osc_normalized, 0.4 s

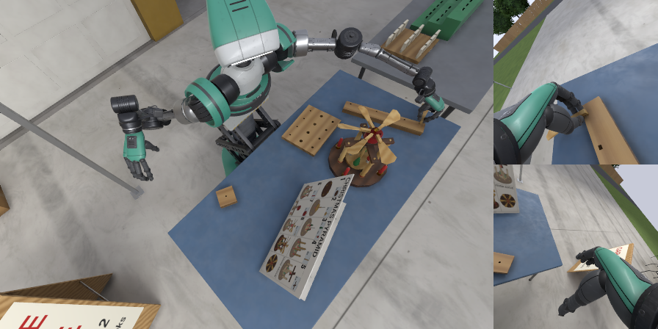R 111 -508 1075, 0 0 -100, 67 -74 0, 96, tips 15 -12 123, 21 106 124, 4 106 125, -13 107 122, -28 104 102. L 707 504 812, 1 -4 -100, -95 -30 0, 5, tips 15 -35 124, 24 -55 125, 7 -55 125, -9 -40 58, -21 -40 53. Base. Camera 686 -471 1744, -41 24 -88, 70 70 -13

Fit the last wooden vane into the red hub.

[0.000, 0.000, 0.000, 0.000, 0.000, 0.000, -1.00, 0.000, 0.000, 0.000, 0.000, 0.000, 0.000, 0.000, 0.000, 0.000, 0.000, 0.000, 0.000, 0.000, 0.000, 0.000, -0.039, -0.192, 0.292, 0.019, 0.004, -0.219, 1.00, 0.000, 0.000, 0.000, 0.000, 0.000, 0.000, 0.000, 0.000, 0.000, -0.003, -0.003, -0.006, -0.001, -0.006, -0.011, 0.000, 0.000, 0.000]
